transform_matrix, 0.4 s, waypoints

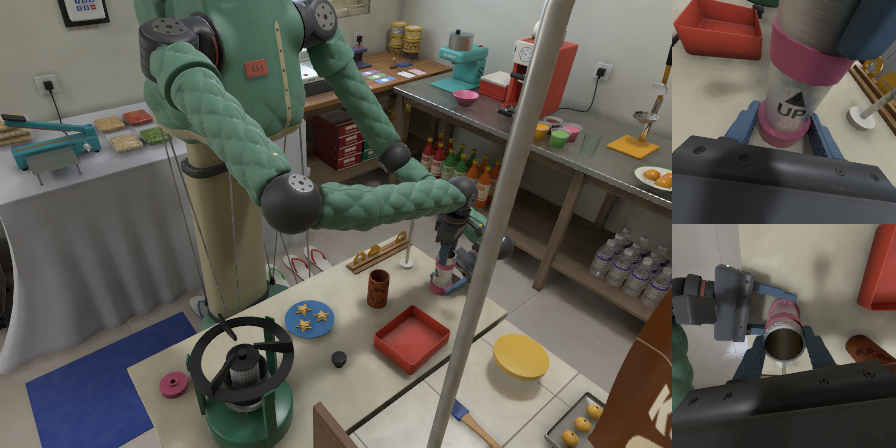R 725 150 128, 0 0 -100, 13 -99 0, 50. L 725 151 20, -35 -84 -40, -92 38 1, 62. Camera 1150 -812 956, -53 61 -59, 74 67 2
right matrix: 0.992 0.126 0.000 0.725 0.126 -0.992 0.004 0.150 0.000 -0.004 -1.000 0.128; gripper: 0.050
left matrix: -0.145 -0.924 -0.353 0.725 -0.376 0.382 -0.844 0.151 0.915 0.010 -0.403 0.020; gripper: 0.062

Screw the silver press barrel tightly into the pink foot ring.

right matrix: 0.865 -0.502 0.002 0.725 -0.502 -0.865 0.004 0.150 0.000 -0.004 -1.000 0.128; gripper: 0.040
left matrix: -0.154 -0.926 -0.346 0.725 -0.377 0.378 -0.845 0.151 0.913 0.001 -0.407 0.020; gripper: 0.053
